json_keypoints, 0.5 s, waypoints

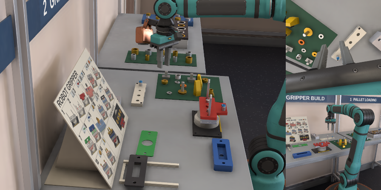R 485 -106 150, 0 1 -100, 77 64 1, 29. Camera 729 1506 798, -9 -90 -43, -100 9 3
{"arm": {"points": [485.7, -107.8, 269.9, 466.3, -122.0, 149.8, 504.2, -90.3, 150.1]}}

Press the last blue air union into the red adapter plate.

{"arm": {"points": [559.8, -204.6, 189.9, 540.7, -220.0, 69.9, 578.6, -188.2, 69.9]}}
